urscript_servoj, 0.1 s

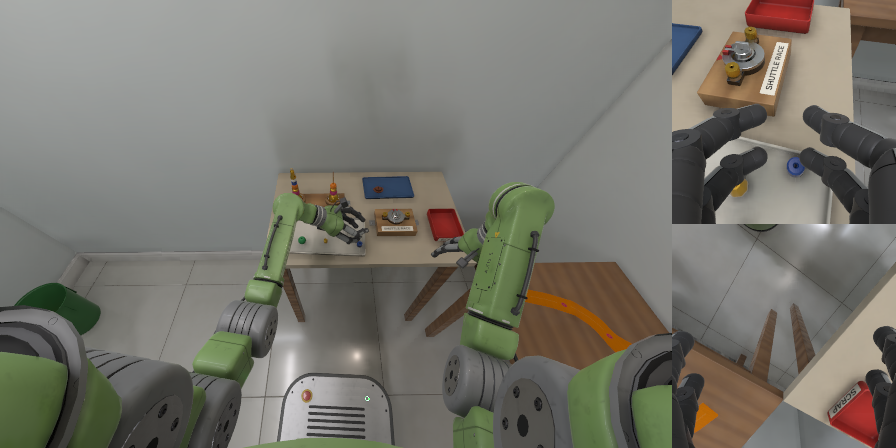R joints 20 -36 92 61 106 164 47, 409 -315 934, -1 0 -100, 78 63 0, 126, tips 18 -74 147, 18 74 147, -18 74 147, -18 -74 147. L joints -7 2 41 55 80 -94 46, 579 -56 870, 19 -80 -58, -98 -22 -1, 26, tips 18 21 147, 18 -21 146, -18 -21 146, -18 21 147. Torso joints 689. Base. Camera 107 2 1527, 59 2 -80, 4 -100 0
servoj([0.3442, -0.6243, 1.6098, 1.0688, 1.8558, 2.8541, 0.8278]) # right
rq_move(0) # right
set_thumb([0.018, -0.074, 0.147]) # right
set_index([0.018, 0.074, 0.147]) # right
set_middle([-0.018, 0.074, 0.147]) # right
set_ring([-0.018, -0.074, 0.147]) # right
servoj([-0.1179, 0.0362, 0.7102, 0.9671, 1.3942, -1.6456, 0.8050]) # left
rq_move(203) # left
set_thumb([0.018, 0.021, 0.147]) # left
set_index([0.018, -0.021, 0.146]) # left
set_middle([-0.018, -0.021, 0.146]) # left
set_ring([-0.018, 0.021, 0.147]) # left
set_torso([0.689])
set_base([0.000, 0.000, 0.0000])

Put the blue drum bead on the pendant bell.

servoj([-0.1355, 0.0527, 0.6740, 0.9378, 1.4106, -1.6446, 0.7444]) # left
set_ring([-0.018, 0.021, 0.146]) # left
set_base([0.000, 0.000, -0.0001])
